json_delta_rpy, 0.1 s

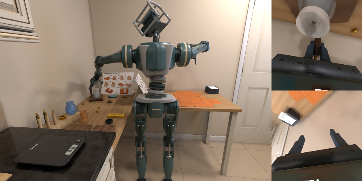R 647 -477 372, 41 -25 -88, 52 85 0, 80. L 458 717 134, 4 58 -81, -100 8 1, 19. Base. Camera -1065 82 536, 96 7 -28, 6 -100 -3

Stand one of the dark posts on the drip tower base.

{"left": {"position": {"x": 0.2, "y": -0.2, "z": -2.6}, "grip": 0.00}}
